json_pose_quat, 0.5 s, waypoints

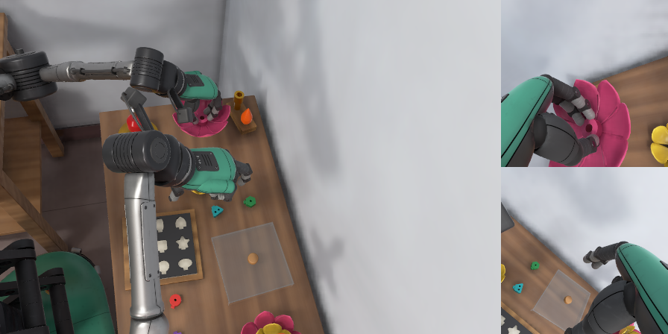R 534 -36 1098, 0 0 -100, 100 0 0, 96, tips 15 -12 123, 24 105 124, 6 106 125, -10 40 66, -21 39 60. L 603 188 968, 1 0 -100, -98 -20 -1, 18, tips 15 -30 124, 24 -63 125, 6 -64 125, -10 -42 56, -22 -42 51. Base. Camera 412 -317 1741, 28 40 -87, 92 -37 13
{"right": {"position": [0.534, -0.036, 1.098], "rotation": [0.001, -0.707, -0.707, 0.000], "gripper": 0.096, "thumb": [0.015, -0.012, 0.123], "index": [0.024, 0.105, 0.124], "middle": [0.006, 0.106, 0.125], "ring": [-0.010, 0.040, 0.066], "little": [-0.021, 0.039, 0.060]}, "left": {"position": [0.603, 0.188, 0.968], "rotation": [0.004, -0.773, 0.634, -0.007], "gripper": 0.018, "thumb": [0.015, -0.030, 0.124], "index": [0.024, -0.063, 0.125], "middle": [0.006, -0.064, 0.125], "ring": [-0.010, -0.042, 0.056], "little": [-0.022, -0.042, 0.051]}, "base": [0.000, 0.000, 0.000]}

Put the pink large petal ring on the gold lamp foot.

{"right": {"position": [0.534, -0.035, 1.098], "rotation": [0.000, -0.707, -0.707, 0.000], "little": [-0.021, 0.038, 0.060]}, "left": {"position": [0.467, 0.283, 0.969], "rotation": [0.000, -0.773, 0.634, -0.002], "gripper": 0.003, "thumb": [0.016, -0.043, 0.120], "index": [0.023, -0.058, 0.124], "middle": [0.006, -0.057, 0.123], "ring": [-0.010, -0.043, 0.056], "little": [-0.021, -0.041, 0.051]}}
